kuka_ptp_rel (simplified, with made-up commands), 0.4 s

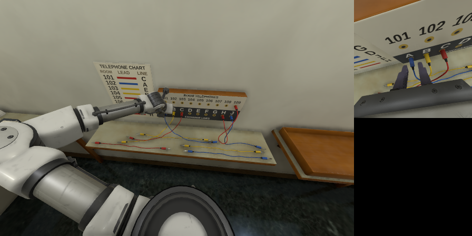R joints -81 109 97 124 -71 -48 -54, 751 130 214, 61 -2 -79, -3 -100 0, 26. Torso joints 649. Base. Camera 250 8 683, 70 7 -71, 10 -99 0

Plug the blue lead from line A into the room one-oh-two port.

PTP_REL {A1 -0.69, A2 -3.41, A3 -2.99, A4 4.91, A5 -5.41, A6 0.19, A7 15.51}
SET_base({forward -0.3, left 0.0, turn_left 0.02})
